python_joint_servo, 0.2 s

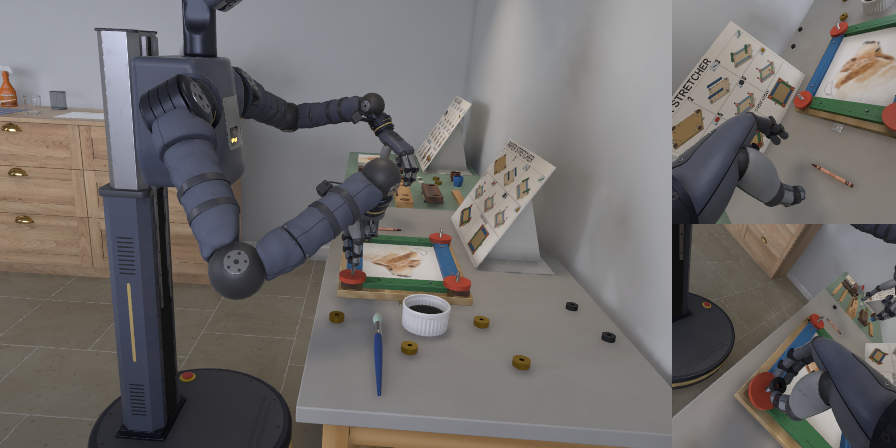R joints 29 34 -26 111 82 -99 -56, 410 -143 84, 0 1 -100, -26 96 1, 16, tips 15 30 124, 24 61 125, 6 60 125, -10 42 56, -22 42 51. L joints 39 67 -34 112 77 -66 -1, 510 300 154, 0 0 -100, -82 58 0, 68, tips 15 -5 125, 24 -89 125, 7 -88 126, -10 -40 66, -21 -40 59. Torso joints 619. Base. Camera 420 -1220 501, -5 95 -31, 100 6 4
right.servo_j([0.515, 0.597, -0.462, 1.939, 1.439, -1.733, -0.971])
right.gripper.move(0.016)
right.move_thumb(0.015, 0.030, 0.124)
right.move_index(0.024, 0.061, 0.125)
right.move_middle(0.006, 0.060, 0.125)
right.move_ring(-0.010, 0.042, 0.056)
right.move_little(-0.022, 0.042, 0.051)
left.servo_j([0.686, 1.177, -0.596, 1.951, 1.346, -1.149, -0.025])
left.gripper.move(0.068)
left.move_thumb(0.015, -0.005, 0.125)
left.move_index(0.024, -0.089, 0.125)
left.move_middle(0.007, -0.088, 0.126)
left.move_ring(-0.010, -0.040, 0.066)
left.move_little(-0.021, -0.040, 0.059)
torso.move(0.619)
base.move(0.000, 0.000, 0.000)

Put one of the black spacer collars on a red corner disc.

right.servo_j([0.502, 0.598, -0.469, 1.939, 1.419, -1.719, -0.976])
right.gripper.move(0.001)
right.move_thumb(0.016, 0.041, 0.121)
right.move_index(0.023, 0.054, 0.123)
right.move_middle(0.006, 0.056, 0.123)
right.move_ring(-0.010, 0.042, 0.057)
right.move_little(-0.021, 0.041, 0.052)
left.move_thumb(0.015, -0.006, 0.125)
left.move_middle(0.006, -0.088, 0.126)
